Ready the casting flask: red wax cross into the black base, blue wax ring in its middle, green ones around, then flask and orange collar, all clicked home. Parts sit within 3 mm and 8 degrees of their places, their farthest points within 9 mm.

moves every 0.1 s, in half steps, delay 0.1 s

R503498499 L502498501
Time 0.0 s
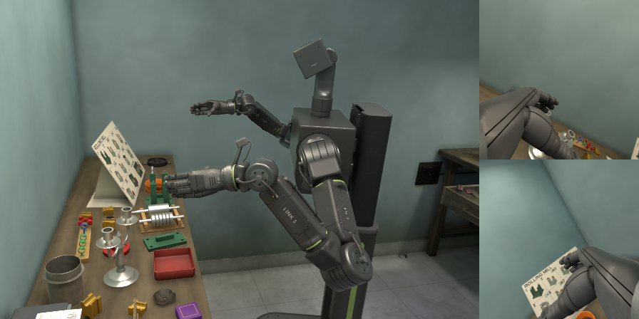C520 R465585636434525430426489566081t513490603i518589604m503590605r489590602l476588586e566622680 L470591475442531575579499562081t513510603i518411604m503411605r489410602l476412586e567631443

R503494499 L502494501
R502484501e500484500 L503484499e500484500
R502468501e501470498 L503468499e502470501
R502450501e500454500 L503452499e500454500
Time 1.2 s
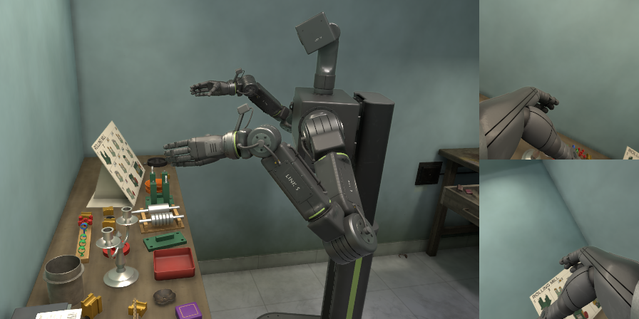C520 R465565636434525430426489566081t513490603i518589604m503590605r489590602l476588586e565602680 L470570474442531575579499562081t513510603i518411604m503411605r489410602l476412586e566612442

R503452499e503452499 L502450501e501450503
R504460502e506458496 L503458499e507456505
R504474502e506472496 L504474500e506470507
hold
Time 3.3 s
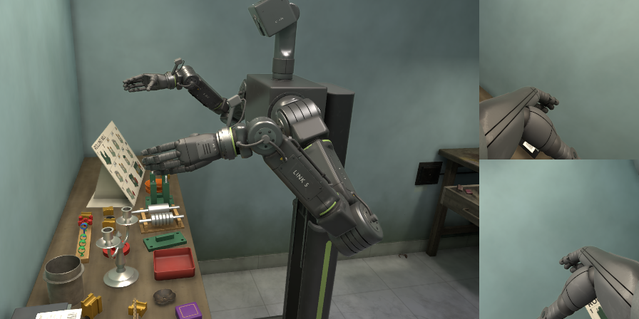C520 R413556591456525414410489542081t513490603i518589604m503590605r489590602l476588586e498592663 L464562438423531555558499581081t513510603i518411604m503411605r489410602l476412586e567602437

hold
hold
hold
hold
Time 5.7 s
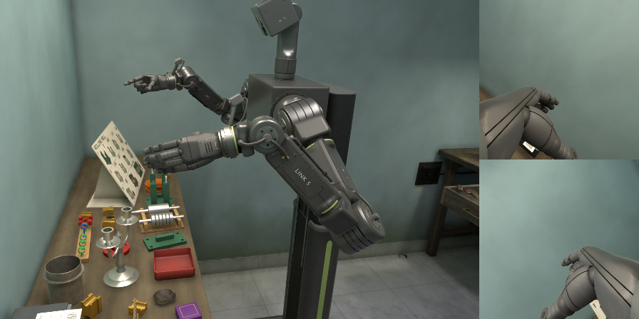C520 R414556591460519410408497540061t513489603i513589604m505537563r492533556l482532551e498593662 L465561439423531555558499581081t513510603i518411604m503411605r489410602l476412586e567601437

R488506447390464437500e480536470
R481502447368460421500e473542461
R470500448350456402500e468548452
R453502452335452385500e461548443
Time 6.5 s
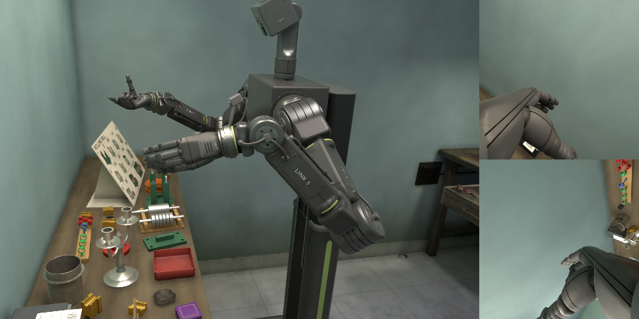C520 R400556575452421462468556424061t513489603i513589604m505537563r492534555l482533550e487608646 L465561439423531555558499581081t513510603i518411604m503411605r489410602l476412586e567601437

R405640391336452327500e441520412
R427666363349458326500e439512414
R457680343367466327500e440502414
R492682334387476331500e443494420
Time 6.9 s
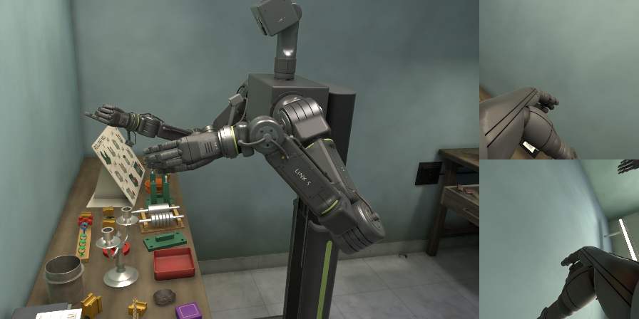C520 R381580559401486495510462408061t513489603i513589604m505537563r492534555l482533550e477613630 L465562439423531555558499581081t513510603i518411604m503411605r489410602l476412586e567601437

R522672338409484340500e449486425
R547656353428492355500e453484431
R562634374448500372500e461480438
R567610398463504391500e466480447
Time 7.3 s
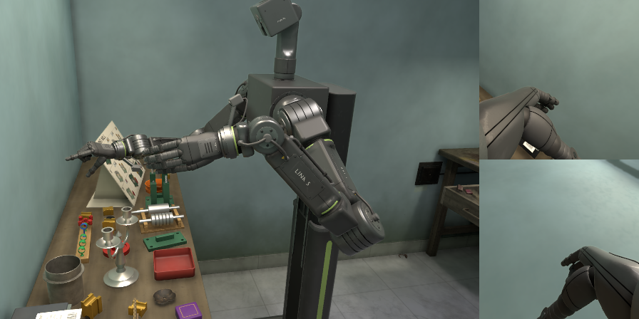C520 R382614529430564467459427445061t513489603i513589604m505537563r492534555l482533550e468613615 L465562439423531555558499581081t513510603i518411604m503411605r489410602l476412586e567602437

R560584423475506414500e472482458
R548560448485506437500e480486470
R531536472492504462500e486490481
R517516490497502481500
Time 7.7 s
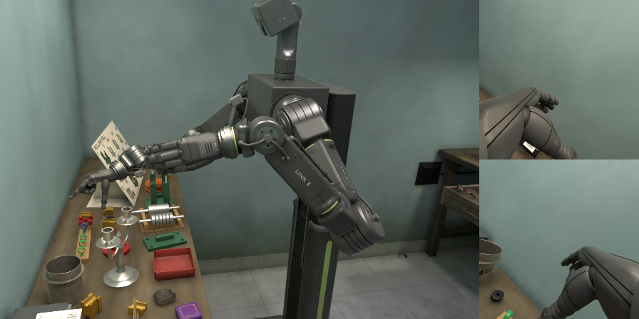C520 R394632513472584454422452460061t513489603i513589604m505537563r492534555l482533550e463610607 L465562439423531555558499581081t513510603i518411604m503411605r489410602l476412586e567602437

R507504499
R504498502501500498500
hold
R501498503
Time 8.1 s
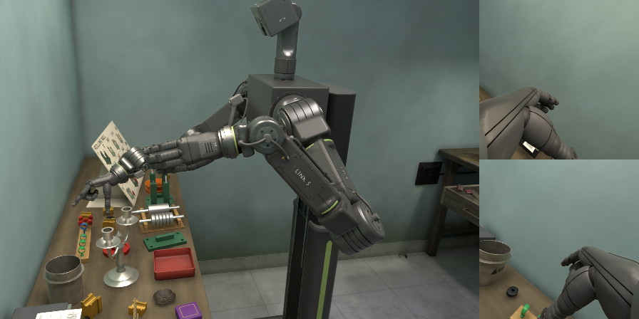C520 R396634511479586453418459461061t513489603i513589604m505537563r492534555l482533550e462609606 L465562439423531556558499581081t513510603i518411604m503411605r489410602l476412586e567602437

hold
hold
R500498504
R502496505
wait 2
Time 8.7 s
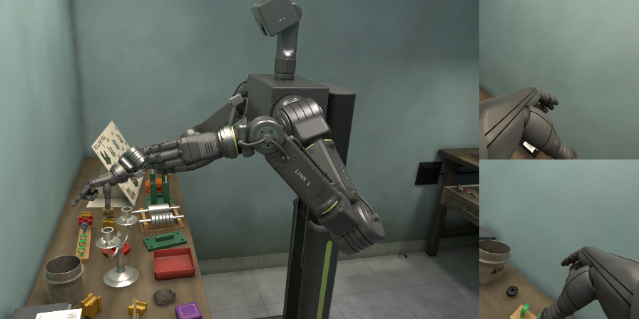C520 R396634511479586454418459461061t513489603i513589604m505537563r492534555l482533550e462609606 L465562439423531556558499581081t513510603i518411604m503411605r489410602l476412586e567602437

hold
R494498515501500498500t500503501i500498501
R484498528504502495500t500508501i500492501
R471498549514508486500t500511501i500489501
R460498565522512479500t500512500i500488500
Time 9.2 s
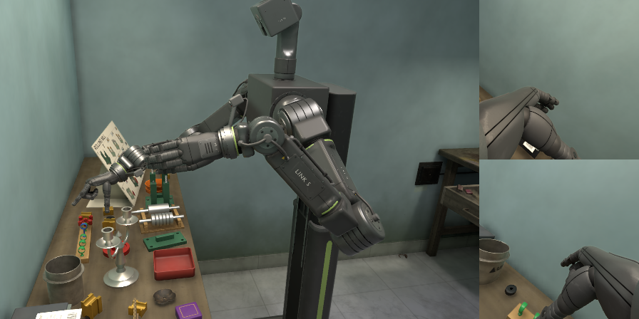C520 R395633513480587455417460461056t513493604i513585605m505537563r492534555l482533550e462608608 L465562439423531556558499581081t513510603i518411604m503411605r489410602l476412586e567602437

R450498577529516473500t500511500
R450498579531516472500t500512500i500492499
R450498579535518473500t500514500i500488500
R450500579536516476500t500512500i500487500
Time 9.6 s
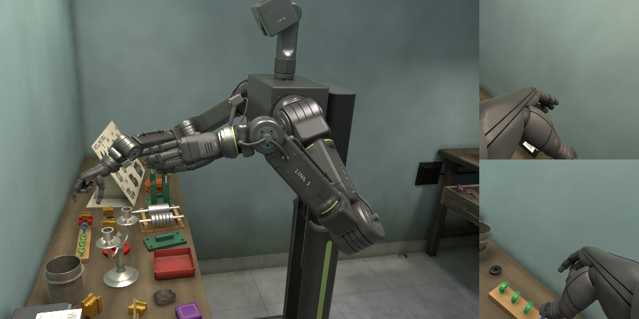C520 R387634526490595470409479464034t513508605i513572605m505537563r492534555l482533550e456601610 L465562439423531556558499581081t513510603i518411604m503411605r489410602l476412586e567602437

R452504578534514482500t500509500i500489500
R454510574528512486500t500501500i500495500
R469520554518508493500t500502500i500496500
R483526530t500503499i500496499
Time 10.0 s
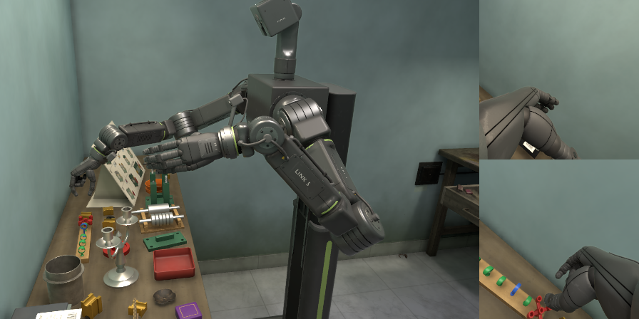C520 R379635540501599490405497470016t513519605i513559605m505537563r492534555l482533550e451594608 L465562439423531556558499581081t513510603i518411604m503411605r489410602l476412586e567602437

R497522512t501518495i502483495m500500498r500500498l500500499
Rt500502500i500498500m501500500r499500500l501500500
Rt501512497i501489497m500500499r500500499l500500499
Rt499493502i498509502m500500501r500500501l500500501
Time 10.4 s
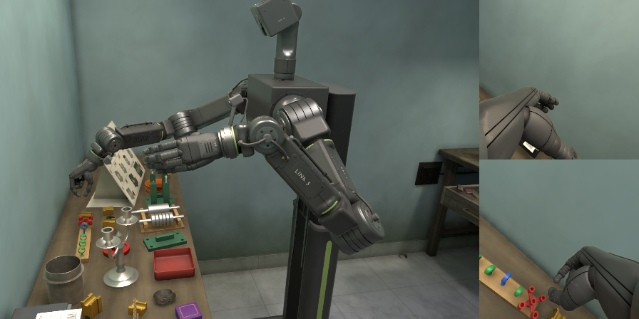C520 R377639544502600493404500471001t513529602i514548603m505537561r492534554l482533549e451594608 L465562439423531556558499581081t513510603i518411604m503411605r489410602l476412586e567602437

hold
Ri499509502
hold
R502498501
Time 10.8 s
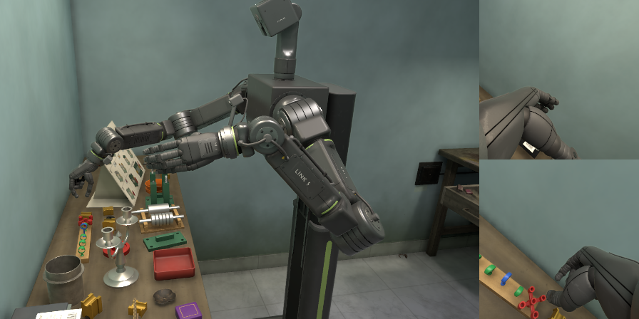C520 R377639544502600493404500471010t512523604i513556605m505537562r492534555l482533550e451594608 L465562439423531556558499581081t513510603i518411604m503411605r489410602l476412586e567602437

hold
R502498501
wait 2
R503510503
R505524504
R506550507e506512496
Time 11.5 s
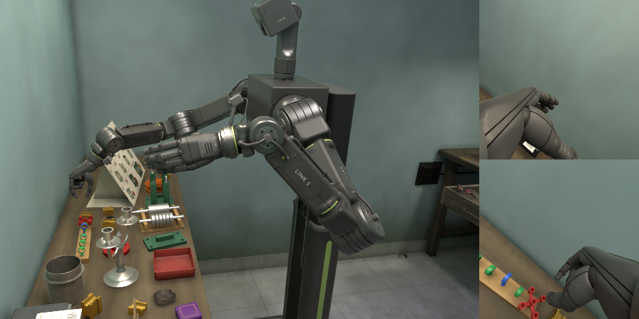C520 R377639543502600493404500471012t512522604i513556605m505537562r492534555l482533550e451594607 L465562439423531556558499581081t513510603i518411604m503411605r489410602l476412586e567602437

R505566509
R505564509
R504548506
R503526503
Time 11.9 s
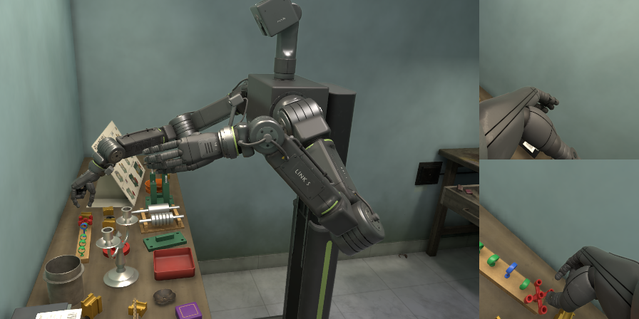C520 R377649544502600493404500471012t512522604i513556605m505537562r492534555l482533550e453597606 L465562439423531556558499581081t513510603i518411604m503411605r489410602l476412586e567602437

hold
hold
hold
R501508503
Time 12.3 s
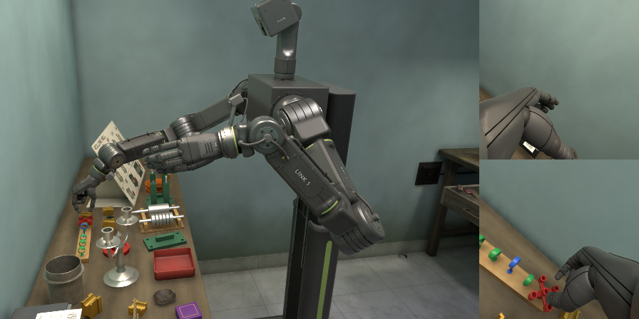C520 R377653545502600493404500471012t512522604i513556605m505537562r492534555l482533550e454598606 L465562439423531556558499581081t513510603i518411604m503411605r489410602l476412586e567602437

R500520504
R500532504
R501538503
R501534503
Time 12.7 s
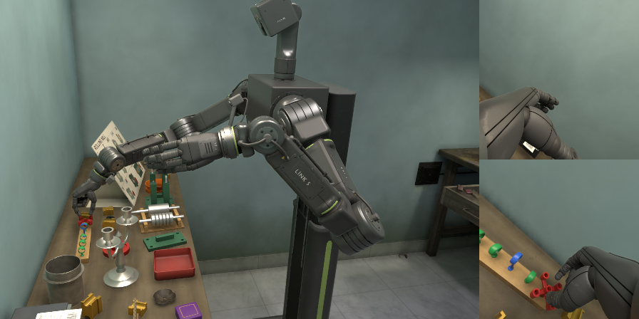C520 R377657545502600493404500471012t512522604i513556605m505537562r492534555l482533550e454599605 L465562439423531556558499581081t513510603i518411604m503411605r489410602l476412586e567602437

R501526503
hold
hold
R503500503
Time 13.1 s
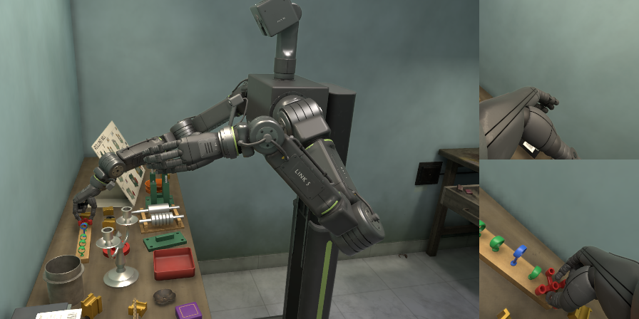C520 R377661545502600493404500471012t512522604i513556605m505537562r492534555l482533550e455600602 L465562439423531556558499581081t513510603i518411604m503411605r489410602l476412586e567602437

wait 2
Rt501503500i500498500
Rt500505500i500496500
Rt500505500
Rt500504500i500496500
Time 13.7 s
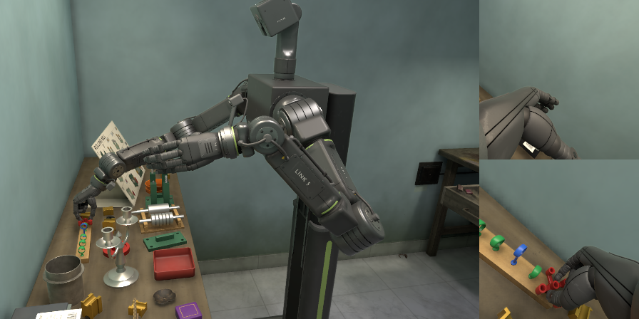C520 R377661545502600493404500471007t513525604i513554605m505537562r492534555l482533550e455600602 L465562439423531556558499581081t513510603i518411604m503411605r489410602l476412586e567602437

Rt500504500i500496500
Rt500504500i500496500
Rt500501500i500499500
Rt501505498i501495498m500500499r500500499l500500499
Rt501507497i501493497m500500497r500500497l501500498
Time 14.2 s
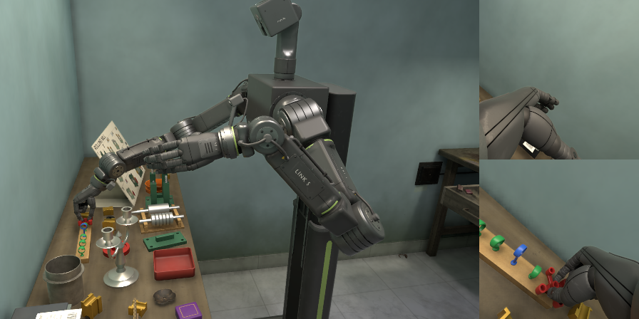C520 R377661545502600493404500471003t513528605i513551606m505537562r492534555l482533550e455600602 L465562439423531556558499581081t513510603i518411604m503411605r489410602l476412586e567602437

Rt500508498i501492498
Rt500508498m500500497l501500498
Rm500500497r500500498l500500498
Rt501505499i501495499r500500498l500500498
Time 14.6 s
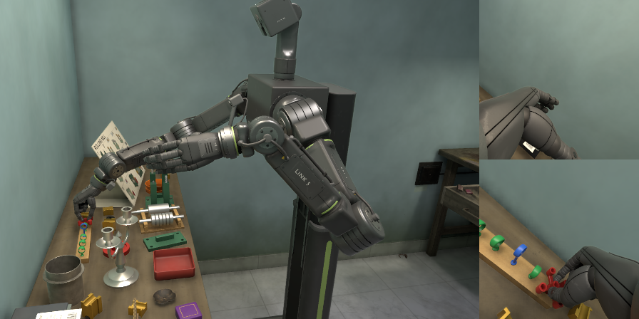C520 R377661545502600493404500471002t513529604i513550605m505537559r492534553l483533548e455600602 L465562439423531556558499581081t513510603i518411604m503411605r489410602l476412586e567602437

Rt501504499i501496499m500500497
R502498501m500500499r500501499l500501499
R502492501
R502482501
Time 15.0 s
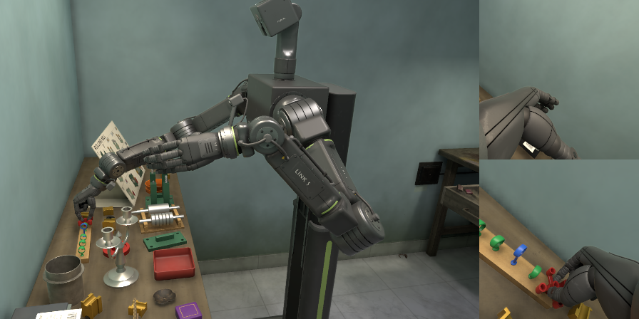C520 R377661545502600493404500471002t513529605i513550606m505537556r492534551l482533546e455600602 L465562439423531556558499581081t513510603i518411604m503411605r489410602l476412586e567602437

R501474503
R503468503
R508452512497502501500
R517438522494506504500
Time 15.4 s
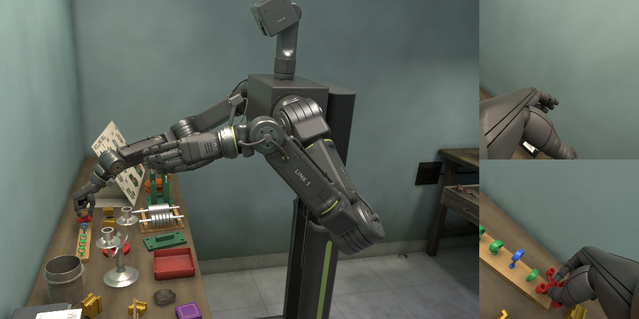C520 R377658545502600493404500471002t513529605i514550606m505537557r492534551l482534546e454600604 L465562439423531556558499581081t513510603i518411604m503411605r489410602l476412586e567602437

R531430541485512511500
R543432557476520516500
R554436568469524522500e553514618
R557442572468526524500t500506498i500494498
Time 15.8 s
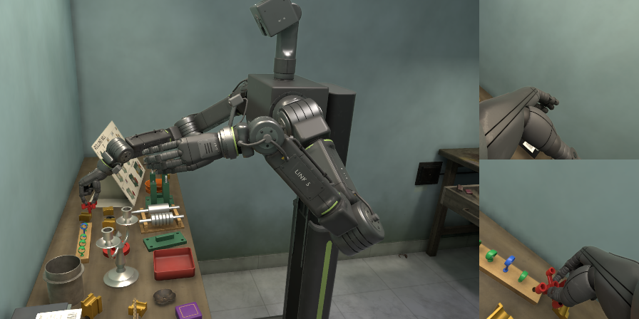C520 R381646550495599486403492478002t513529605i514550606m505537557r492534551l482534546e458600617 L465562439423531556558499581081t513510603i518411604m503411605r489410602l476412586e567602437

R560446573470524524500t501507498i501493498r500501499
R560450573470524524500t500508498i501492498m500500499l500500499
R561450571471524527500m500500498r500501498
R561452571473526528500i501492497l500501499
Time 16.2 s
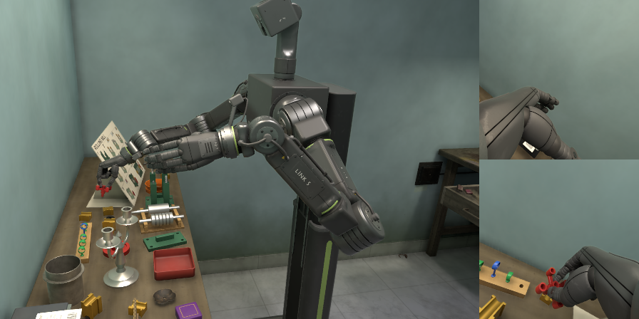C520 R391636562478593471403475496002t513529604i513550606m505537556r492535550l482534546e470602637 L465561439423531556558499581081t513510603i518411604m503411605r489410602l476412586e567602437

R561452571475526529500t501508498l500501499
R558454568478524527500e578494563
R547462554484516522500e559486551
R534474538490508513500e537482537
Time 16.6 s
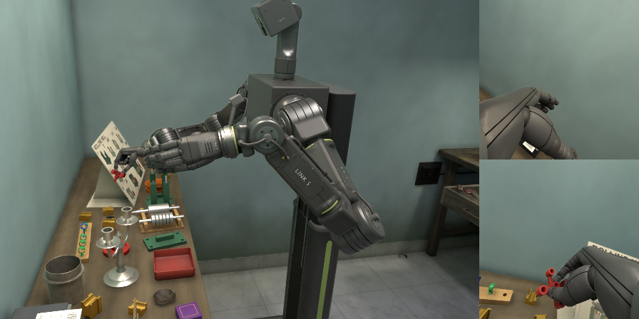C520 R401627574457582462410460516001t512529605i513549605m505537555r492535549l482535544e485603649 L465561439423531556558499581081t513510603i518411604m503411605r489410602l476412586e567602437

R517486520
R507494509
Rt501506498i500495499
Ri500496499m500500501r500500501l501499501
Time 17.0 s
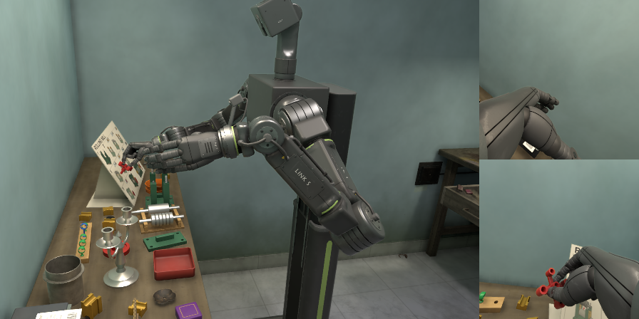C520 R405624579451578460413456520001t512529605i513549605m505537555r492535548l482535544e489600654 L465561439423531556558499581081t513510603i518411604m503411605r489410602l476412586e566602437

Rt501505499
Rm500500502r500499502
Rl500500501 B499494496
B498482489
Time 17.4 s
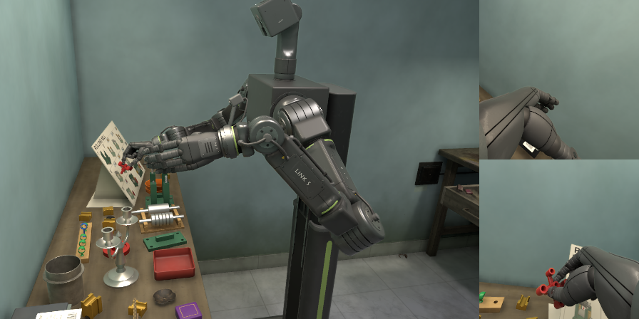C520 R405624579451578460413456520002t513529605i513550606m505537556r492535550l482534545e489600655 L465561439423531556558499581081t513510603i518411604m503411605r489410602l476412586e566602437

B497470480
B496459473
B494450467
B493443464
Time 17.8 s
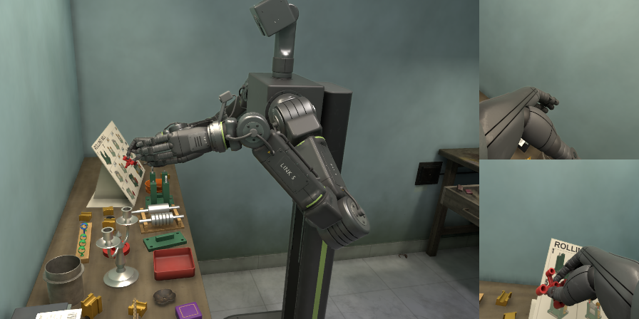C520 R405624598449578463414456525002t513529605i513550606m505537557r492535551l482534546e494600669 L458562454426531560562499578081t513510603i518411604m503411605r489410602l476412586e559601447

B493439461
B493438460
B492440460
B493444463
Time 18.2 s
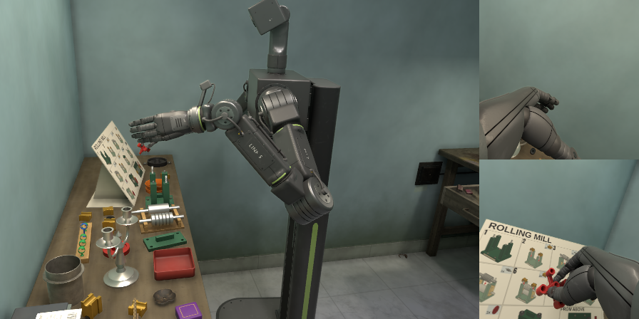C520 R409624640445578469417456535002t513529605i513550606m505537557r492535551l482534546e506600700 L445561492433531568571499570081t513510603i518411604m503411605r489410602l476412586e545602472

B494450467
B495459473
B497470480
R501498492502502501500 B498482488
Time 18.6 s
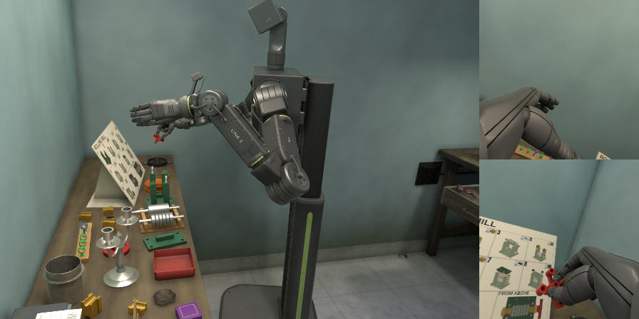C520 R417624676443578474421456543002t513529605i513550606m505537557r492535551l482534546e519600725 L438561525440531574578499563081t513510603i518411604m503411605r489410602l476412586e536602495

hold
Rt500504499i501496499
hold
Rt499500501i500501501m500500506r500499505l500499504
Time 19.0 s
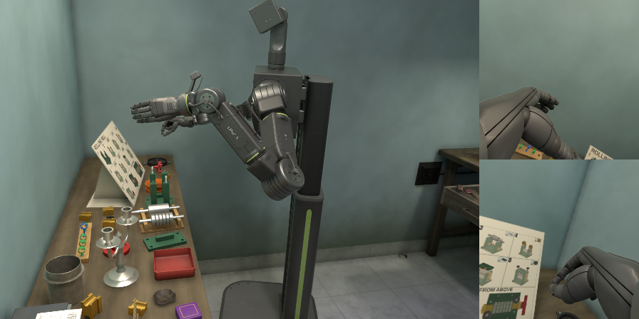C520 R419624682442578476423456545000t513534604i514546604m505537557r492535551l482534546e522601730 L437561531442531575579499561081t513510603i518411604m503411605r489410602l476412586e534602500

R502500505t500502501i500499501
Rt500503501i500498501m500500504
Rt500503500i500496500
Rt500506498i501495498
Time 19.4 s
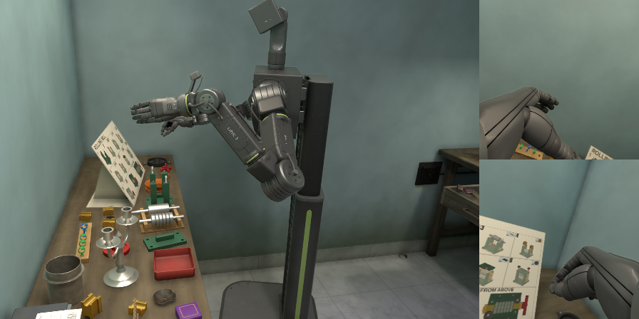C520 R419624682442578477423456545000t513535605i514546606m506537562r492533555l482533550e522601730 L437561531442531575579499561081t513510603i518411604m503411605r489410602l476412586e534602499

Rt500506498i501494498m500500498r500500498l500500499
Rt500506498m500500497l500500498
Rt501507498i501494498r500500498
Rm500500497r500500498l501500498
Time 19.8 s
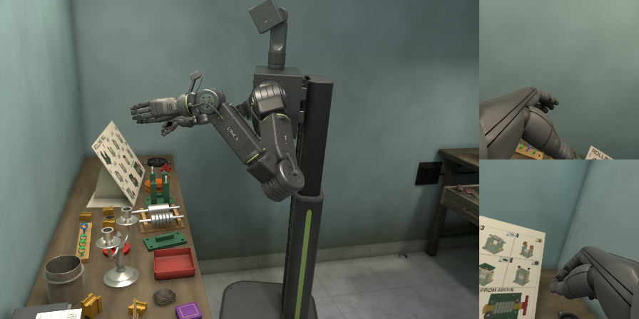C520 R419624682442578477423455545000t513536605i514545606m506537560r492534554l482533548e522601730 L437562531442531575579499561081t513510603i518411604m503411605r489410602l476412586e534602499

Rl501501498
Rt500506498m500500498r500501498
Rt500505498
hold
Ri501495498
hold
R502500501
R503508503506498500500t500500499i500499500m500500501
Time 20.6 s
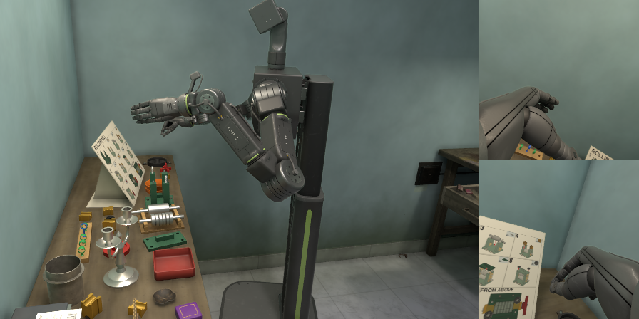C520 R419624682442578477423456545000t513536605i515545605m506537557r492534551l483534546e522601730 L437561531442531575579499561081t513510603i518411604m503411605r489410602l476412586e534602499

R504516506513494501500t500491500i499508501m500500503r499500502l500499502
R504522506522488500500t500484500i498514500m500500505r500499503l500499503
R504522506530484502500t500485500i498514500
R504522506536482502500r500500502
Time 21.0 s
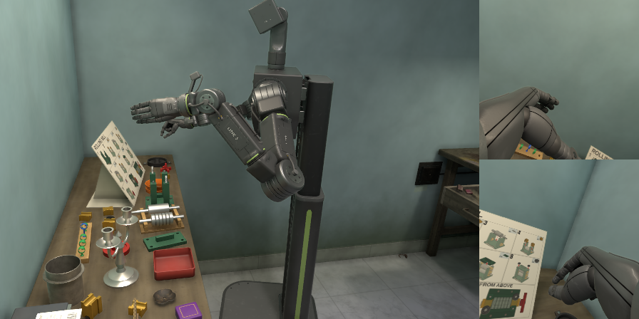C520 R420626683442579480421453539003t513528605i514551606m506537560r492534553l482533548e523600730 L437561531442531575579499561081t513510603i518411604m503411605r489410602l476412586e534602499

R504522506539482501500l500500501
R504522506539480501500t500499500i500501500l500500501
R504522506539480501500r500500501
R504522506538480503500
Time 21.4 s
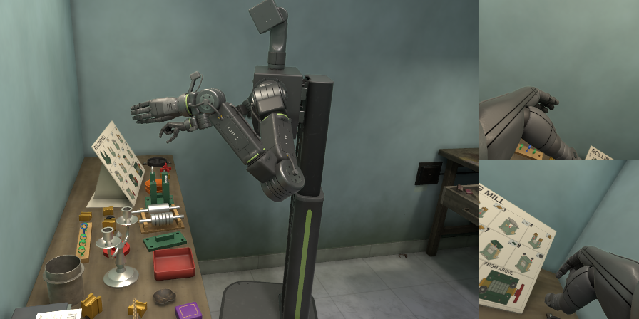C520 R420631684443582492418445519017t513519604i513560606m506537562r492534555l482533550e522599731 L437561531442531575579499561081t513510603i518411604m503411605r489410602l476412586e534602499

R504522506538480503500
R504522506539480501500
R504524506539480501500
R505524504539480501500t500501500i500499499
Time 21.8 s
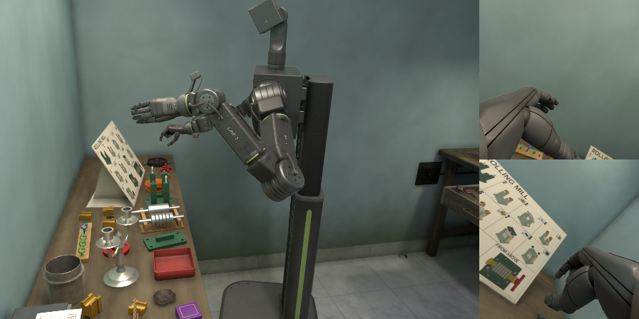C520 R420635686443582504418443495017t513519604i513560606m506537562r492534556l482533550e522598732 L437561531442531575579499561081t513510603i518411604m503411605r489410602l476412586e534602499

R505524504539480501500e492490503
R504522506539482501500e490490504
R502522505538482503500
R505524504538480503500
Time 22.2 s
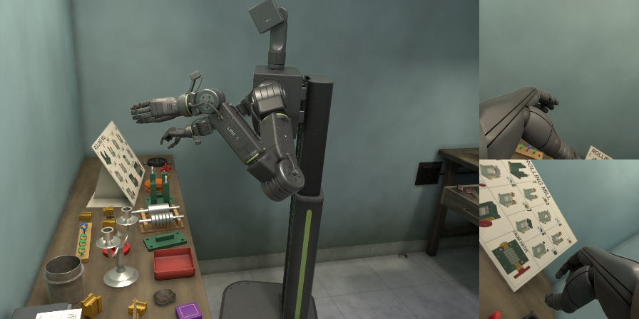C520 R421640687441578518421447469015t513520604i513559605m506537562r492534556l482533550e521596733 L437562531442531575579499561081t513510603i518411604m503411605r489410602l476412586e534602499

R505524504539480501500
R505524504539480501500
R505524504539482501500
R505526504539480501500
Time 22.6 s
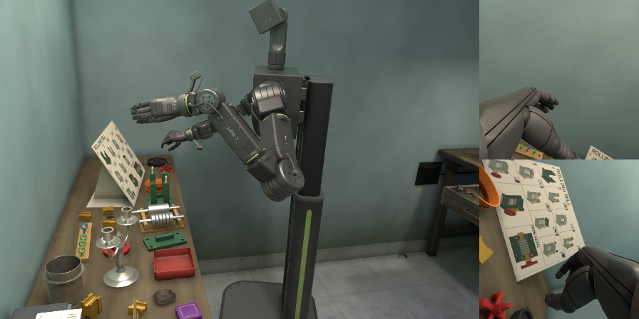C520 R421643688438573528426455451015t513520604i513559605m506537562r492534556l482533550e520596733 L437561531442531575579499561081t513510603i518411604m503411605r489410602l476412586e534602499

R503524503539480501500
R503526503539480501500
R504526502539480501500
R504526502538482503500
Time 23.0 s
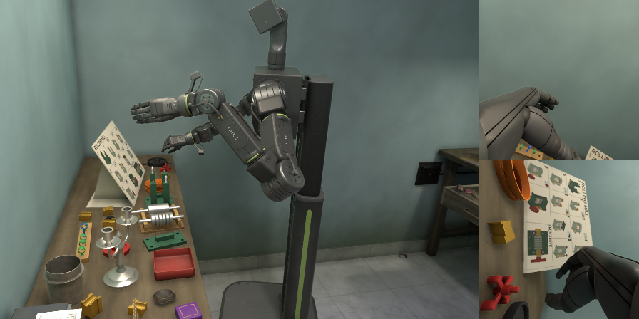C520 R421648689433565537433469433015t513520604i513559605m506537562r492534556l482533550e519596733 L437561531442531575579499561081t513510603i518411604m503411605r489410602l476412586e534602499

R504526502539480501500
R504526500539480501500
R504526502537482500500
R504528500530484502500
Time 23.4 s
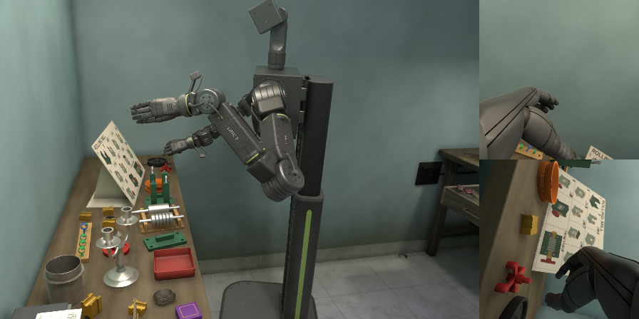C520 R421652689428555543442486420015t513520604i513559605m506537562r492534556l482533550e518596732 L437561531442531575579499561081t513510603i518411604m503411605r489410602l476412586e534602499

R504528502523488501500
R503520499
hold
hold
